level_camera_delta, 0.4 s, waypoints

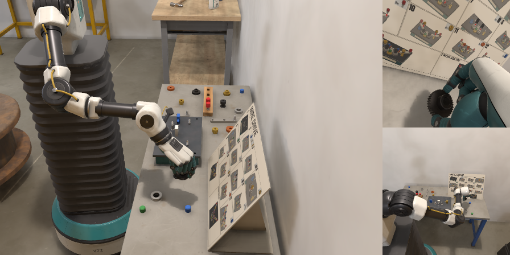R -31 794 886, 0 100 -1, 90 -1 -43, 23, tips 15 20 124, 16 72 125, 6 44 66, -10 41 58, -21 40 53. Base. Camera 1696, 0 57 82, 100 0 0

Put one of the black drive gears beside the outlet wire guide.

R497473500501500500485t501513497i501487497m500501497r499502498l500502498 B500500500
